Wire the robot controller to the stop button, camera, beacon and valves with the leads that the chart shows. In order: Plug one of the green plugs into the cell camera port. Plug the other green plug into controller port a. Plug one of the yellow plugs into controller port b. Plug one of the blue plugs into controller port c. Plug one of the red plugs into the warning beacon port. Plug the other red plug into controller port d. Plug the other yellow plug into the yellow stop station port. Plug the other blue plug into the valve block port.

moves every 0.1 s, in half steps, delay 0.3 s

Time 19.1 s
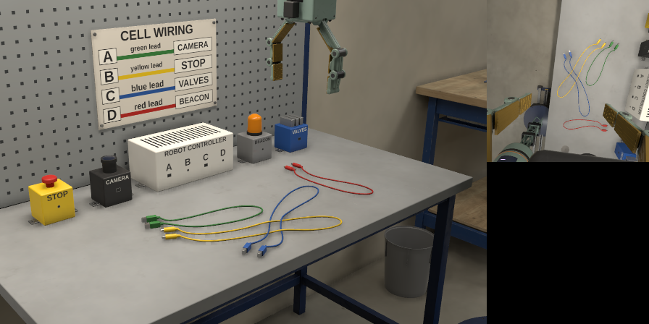C520 R537584614500600500434500576176e632435639

hold
B504500500
B513500500
B527500500
B540500500
B550500500
B557500500
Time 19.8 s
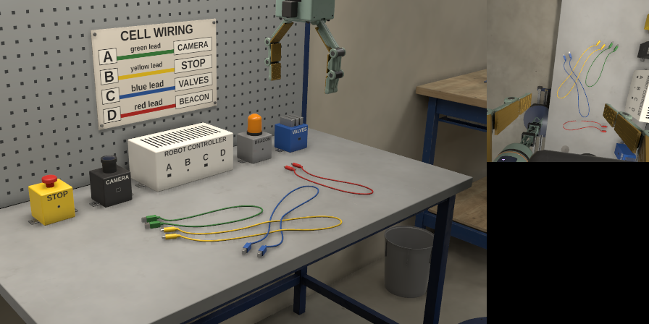C520 R534584612499600500434500576176e631434637

B560500499
B561500499
B558500500
B552500500
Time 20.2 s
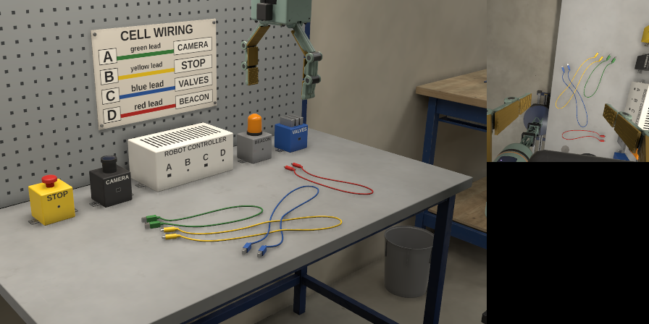C520 R518584598500600500434500576176e616434625

B542500500
B530500500
B517500500
hold
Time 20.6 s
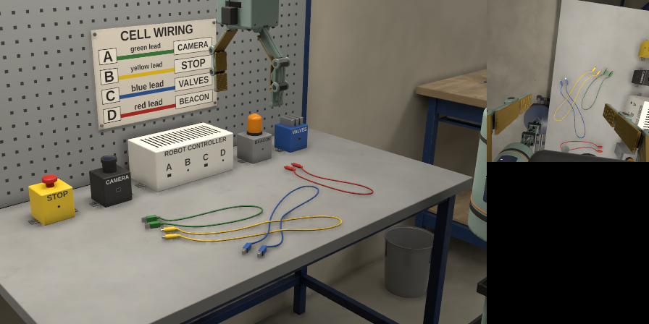C520 R500584582500600500435500576176e598435609

hold
hold
hold
hold
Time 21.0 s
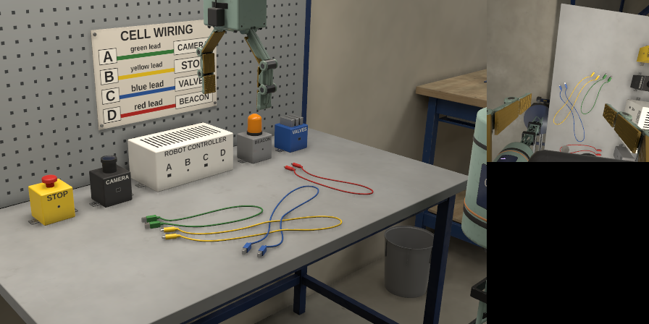C520 R495584579500600500435500576176e591435603

hold
R488514512498502498460
R472528525497504496460
R452548540495506495460
R441558548493508495460
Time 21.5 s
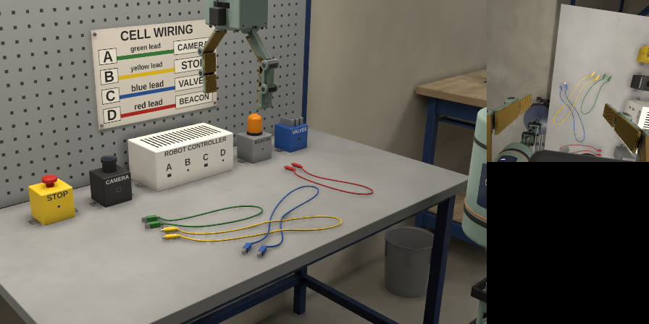C520 R496584579500600500435500576176e591435603

R437566557491510495460
R433568560489512496460
R435568558489512496460
R433570560491510497460
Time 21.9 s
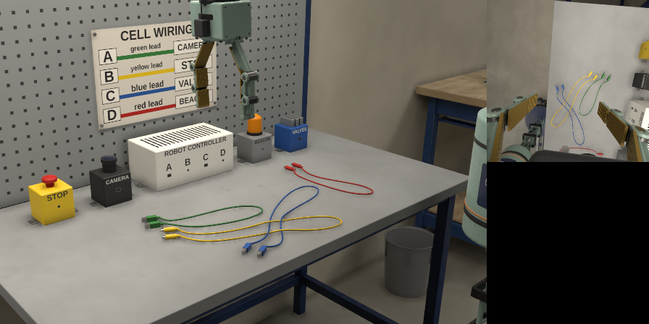C520 R487592586504600497438505578147e580443607

R431570560491510497471
R433568558491510497500
R433568558492510499500
R433570558490512500500
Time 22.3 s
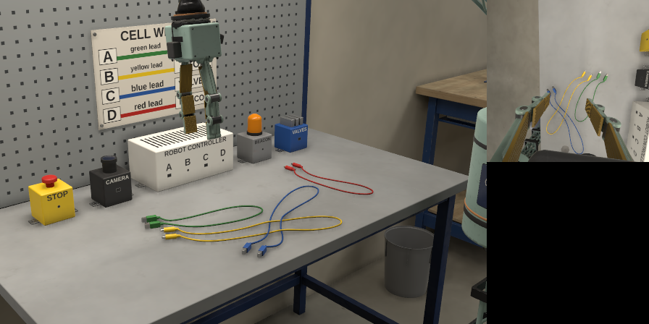C520 R473607598509599490445513582089e564458616

R433568558490512500500
R431570560490510500500
R431570558490510500500
R433570558490512500500
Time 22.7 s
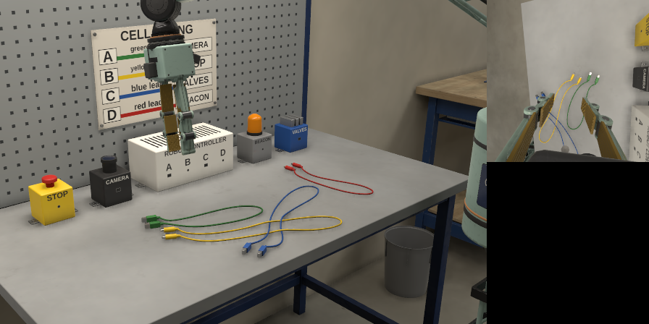C520 R459621610512598483452521585075e549477626

R436572553492512501500
R444572544492510501500
R462566525492508501500
R479558510494506503500
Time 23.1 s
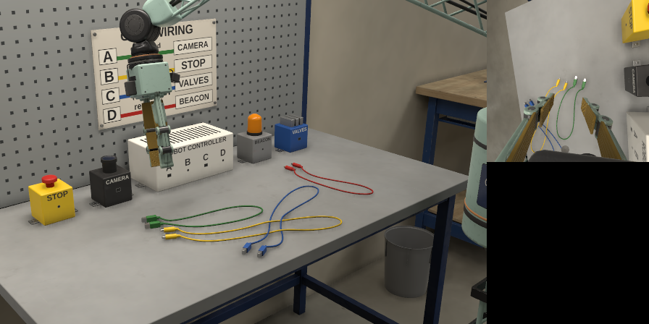C520 R445635622514596475459529586075e537500637

R491540497497504505500
R499526494499504504500
R499516496
R501512496
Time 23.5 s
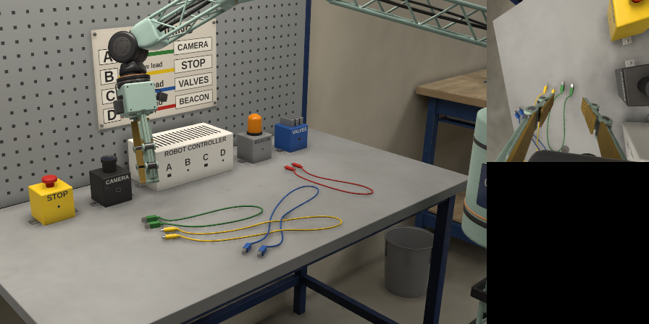C520 R436649628515594469464534587075e531520644

R499508496
hold
R502502498
hold
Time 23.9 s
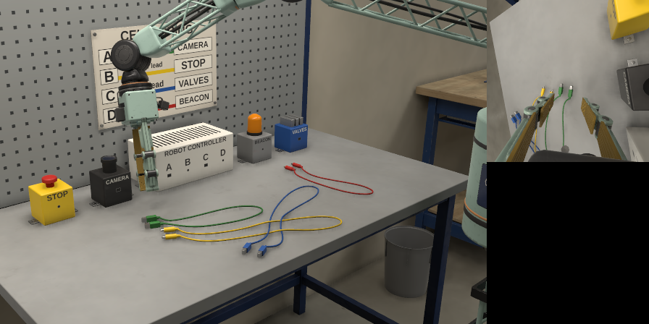C520 R436653628513594468465534587075e530521644

R500502500
hold
hold
hold
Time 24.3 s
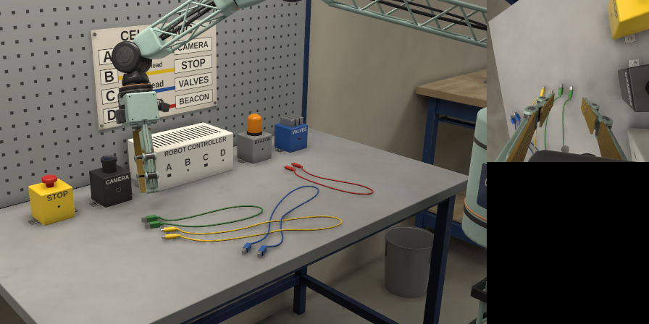C520 R436654627513594469465534587075e530521643

hold
R502508500500500500460
R504516499500502500460
R504524499500502500460
R504522499500500500460
R504522499500500500465
R504522497
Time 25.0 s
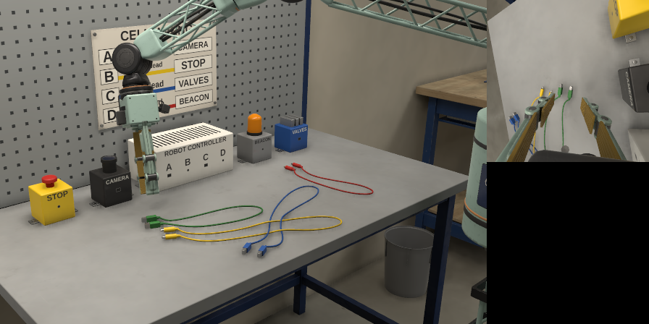C520 R437656627512594469465534587066e530521643

R504522497
R504522497500502500500
R504524497
R504530497
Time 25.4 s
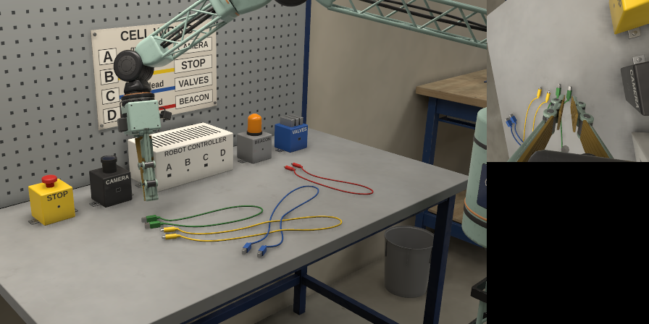C520 R437660627513594468466534588017e530524643

R503534495
R503534493
R501526496
R500518498
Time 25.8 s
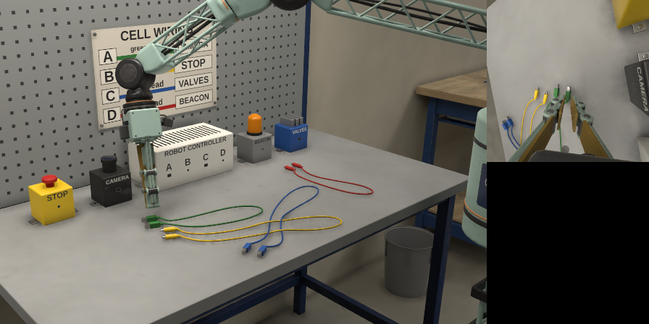C520 R438666626512594468467534588017e529526643

R501508496
R503508491
R504508487
R506510485
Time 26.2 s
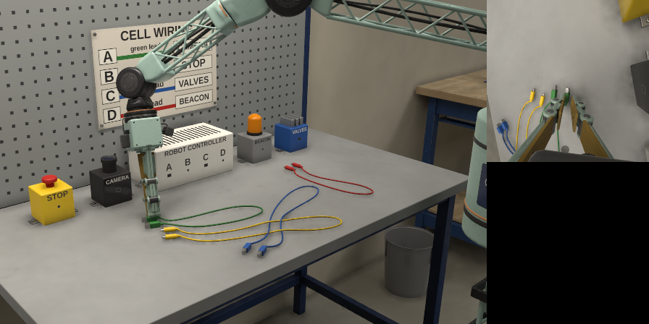C520 R439671625513594468466534588017e528530643

R506512485
R504514487502500502500
R504512489513500504500
R506508487526500508497
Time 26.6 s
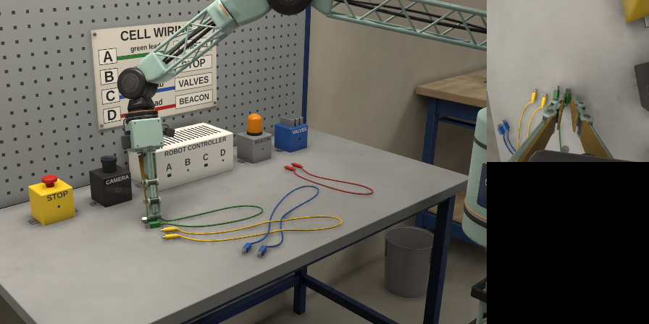C520 R440671623512594468466534588018e528528642

R506508487532500511500
R505508491532500511500
R503506493532498509500
R503506493530498507500
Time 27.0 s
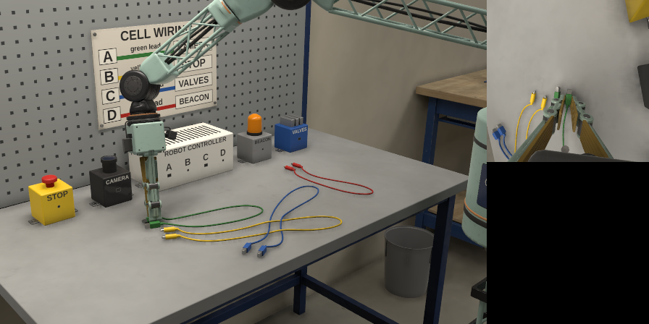C520 R440672621509596475466526590016e529523637

R503504493519500505492
R501504496509500503492
R500506500502500500493
hold
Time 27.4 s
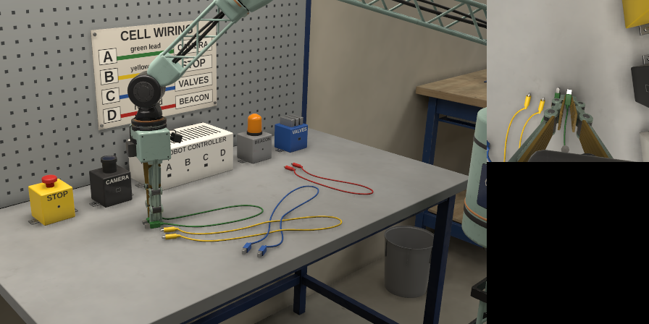C520 R441673620501600497464504593015e532514625

hold
hold
hold
hold
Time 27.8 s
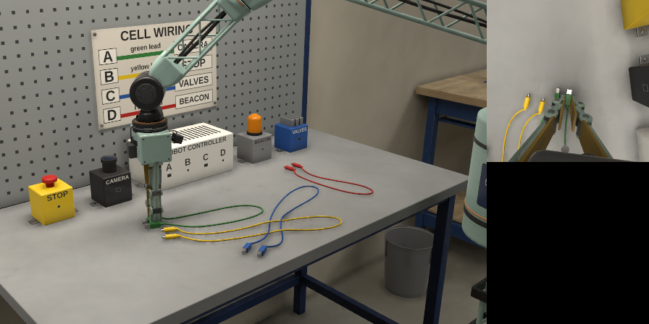C520 R441673619500600499464501593014e532513623

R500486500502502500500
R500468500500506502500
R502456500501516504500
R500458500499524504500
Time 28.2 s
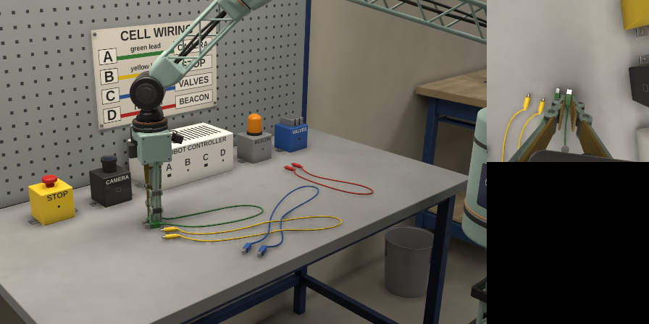C520 R441673619500600499464501593014e532513623

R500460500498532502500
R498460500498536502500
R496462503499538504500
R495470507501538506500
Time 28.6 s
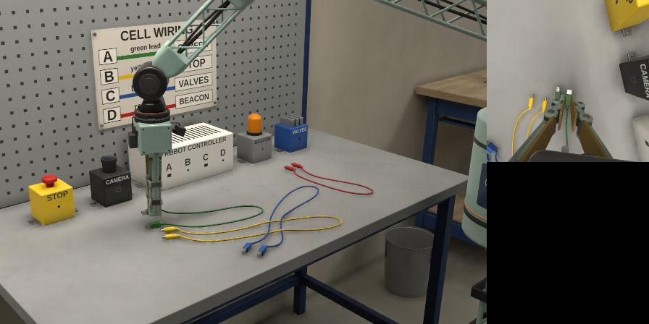C520 R441665619497600500474499597015e535506623

R489476510501538506500
R484482513501536506500
R479492518501536506500
R477498522503538506500
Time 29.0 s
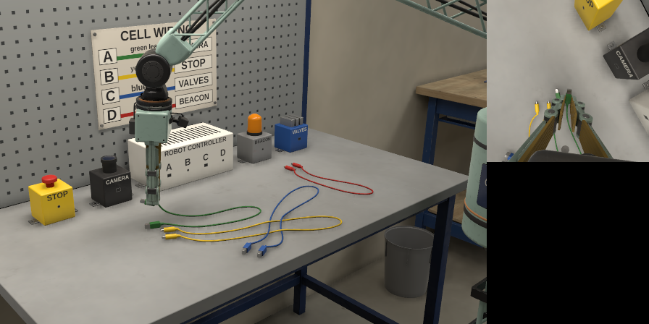C520 R440658620494600500502500600014e537499623

R474502525503538508500
R470508527503538508500
R470512529503538508500
R469514532505538507500
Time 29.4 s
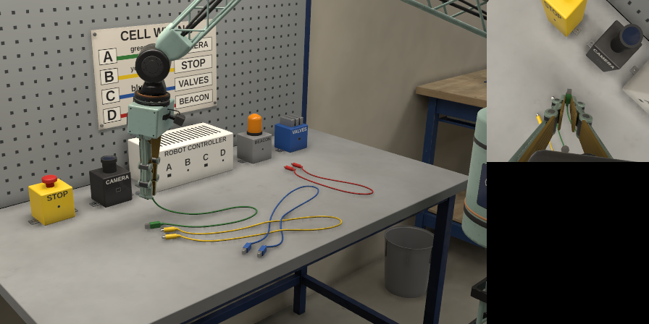C520 R436655623490600503529500596014e538499624

R469518532505536507500
R469522532505534507500
R472524527505528505500
R479522522505522505500
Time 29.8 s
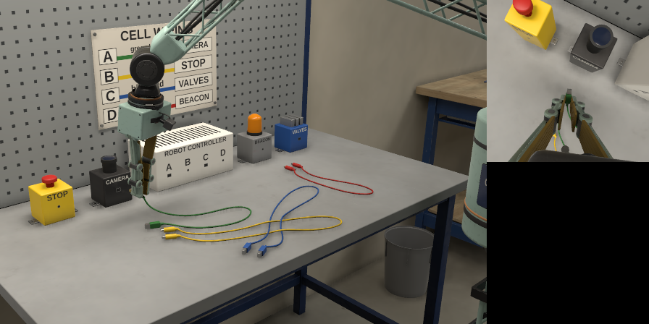C520 R430657630488599508554500584014e535504625

R485518517505514505500
R490512512503510504500
R493508507502506502500
R495506505502504502500
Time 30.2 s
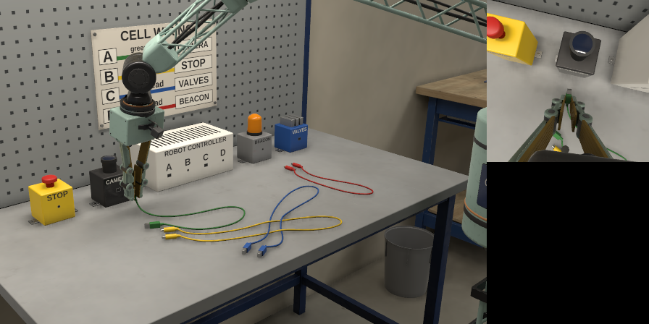C520 R424662635488598513571500570014e532512626

R496504503
R498502502500502502500
hold
hold
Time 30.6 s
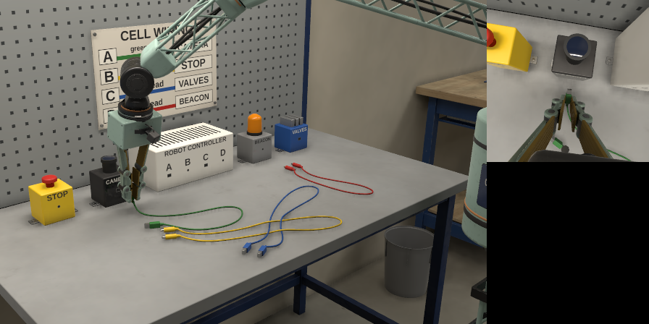C520 R423664637487598515575500566014e531515626

R500500500
hold
hold
hold
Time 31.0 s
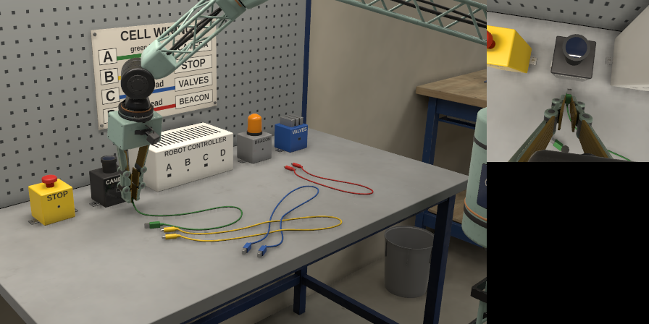C520 R422665638487598515575500566014e531515626

R508500488493502495500
R518500477488502490500
R527502467483500485500
R531506464479500483500
R526518471481500485500
R515528483486500490500
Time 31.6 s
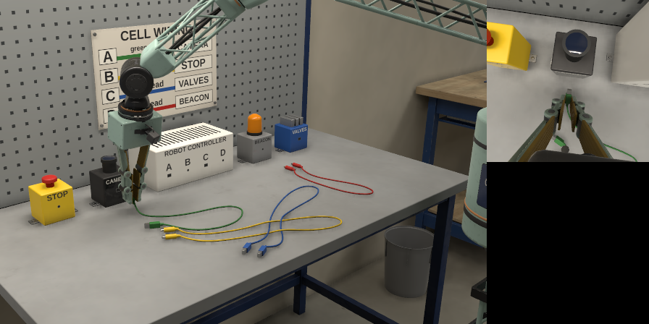C520 R424665635490599512576500565014e531516626

R507530493
R502524500
R502516500
R500512500500500500510
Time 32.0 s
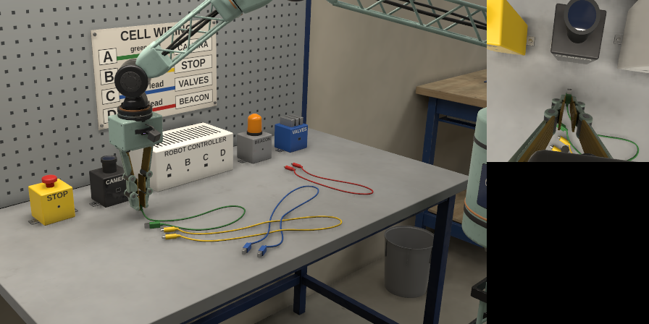C520 R429668629499600502576500565014e530520628

R502508500500500500503
hold
R500506500
R500506500
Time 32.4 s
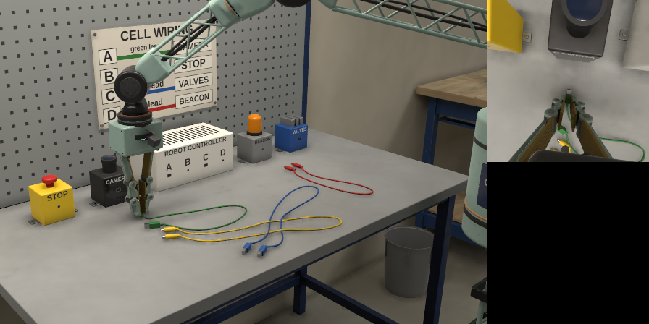C520 R429671629500600500576500565014e529523629

R500510500
hold
hold
R500506500500500498490
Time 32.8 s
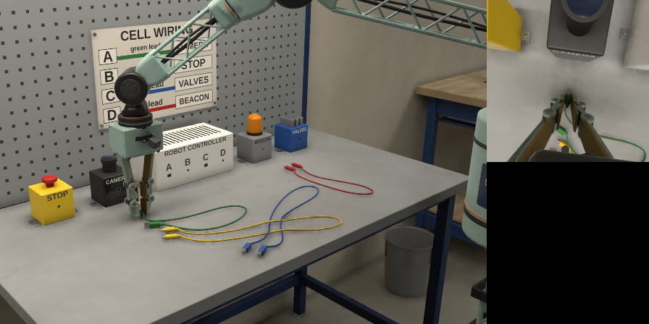C520 R430672629500600500576500565019e529523629

R500504500500500500490
R498504500500500500490
hold
hold
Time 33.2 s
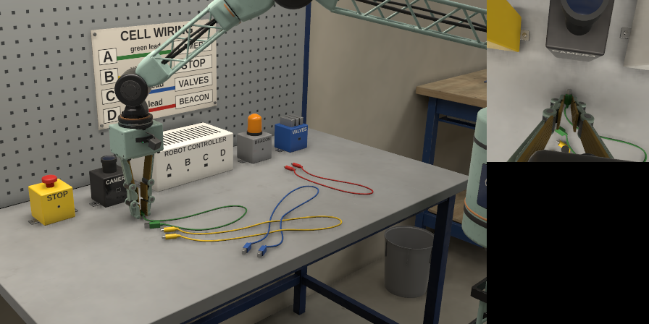C520 R430673629500600500576500565019e529524629

hold
R500502500
hold
hold
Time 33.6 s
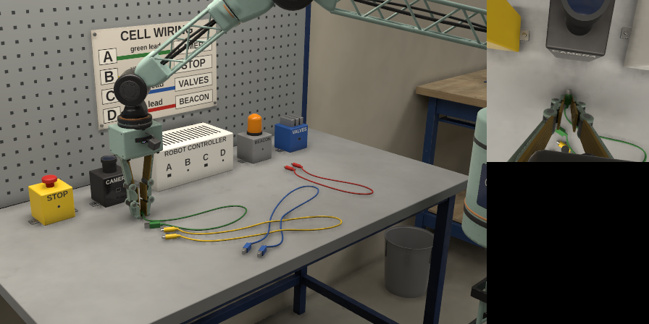C520 R430673629500600500576500565017e529524629

R500502500500500500510
hold
hold
hold
hold
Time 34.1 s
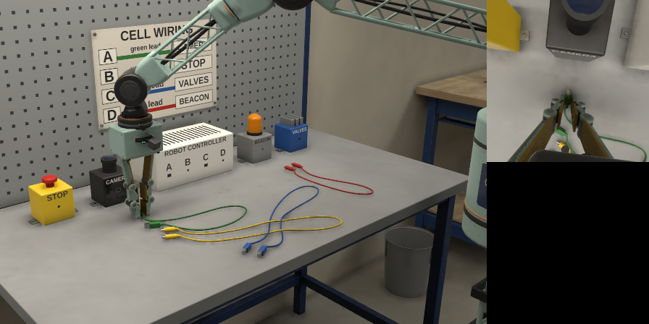C520 R430673629500600500576500565017e529524629

hold
R500492500500498500509
R500474500500496500500
R500458500498490502500
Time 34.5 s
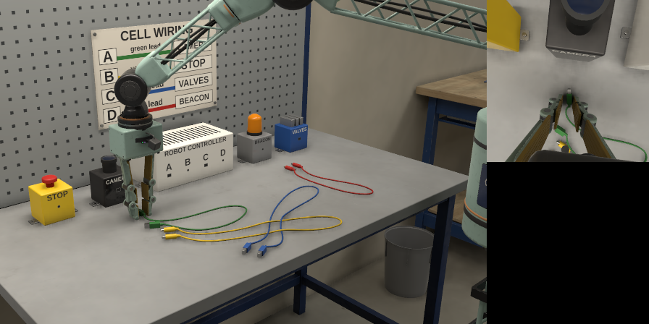C520 R430673629500600500576500565027e529524629

R500454500495480505500
R500460500493472505500
R500460500491466508500
R502462498489462506500
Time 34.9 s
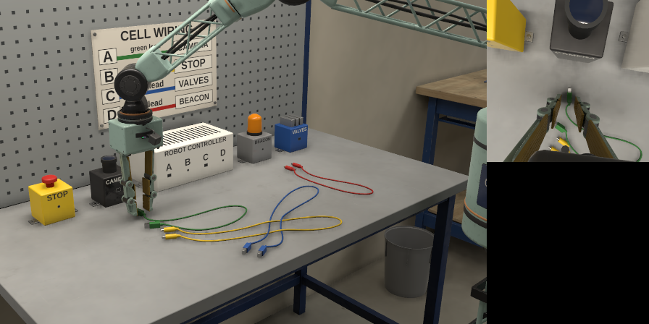C520 R430668629499600500573501568036e530520629

R504462497489462506500
R509472492488462504500
R514478489487462504500
R520484485487462504500
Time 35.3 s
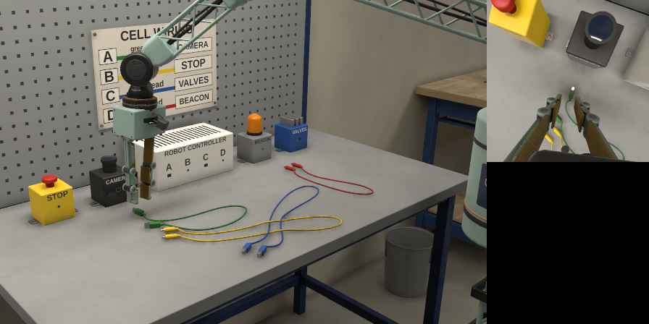C520 R430660629495600493555509583036e533511632

R523490482486464502500
R529494477486464500500
R531502477486462500500
R528512475486462500500
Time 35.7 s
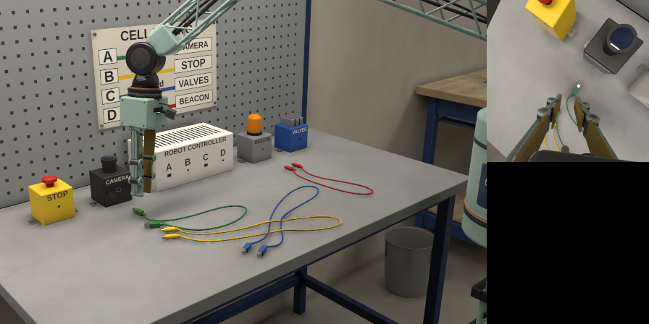C520 R432655627494599484530517594036e535505636

R526518475486464498500
R521526478488468498500
R513530484489474498500
R508526487491480497500
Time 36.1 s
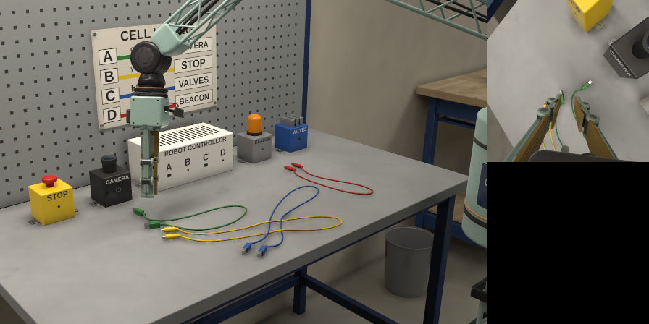C520 R439655622498597475503525597036e536504637

R505524491493486497500
R503516493496492499500
R501512496498496500500
R499508496498498500500
